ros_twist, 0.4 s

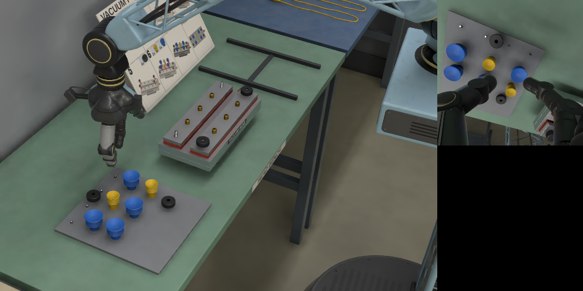R 720 365 134, -1 0 -100, 22 -98 0, 40, tips 0 -33 176, 30 125 157, 0 31 178, -30 125 157. Base. Camera 105 1472 1144, 25 -75 -62, -93 -35 5

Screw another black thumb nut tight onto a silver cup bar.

twist: {linear: {x: 0.092, y: 0.096, z: -0.122}, angular: {x: 0.01, y: 0.00, z: 1.05}}
gripper: {position: 0.040}
thumb: {thumb_x: 0.000, thumb_y: 0.000, thumb_z: 0.000}
index: {index_x: 0.000, index_y: 0.000, index_z: 0.000}
middle: {middle_x: 0.000, middle_y: 0.000, middle_z: 0.000}
ring: {ring_x: 0.000, ring_y: 0.000, ring_z: 0.000}
cmd_vel: {linear: {x: 0.000, y: 0.000}, angular: {z: 0.000}}
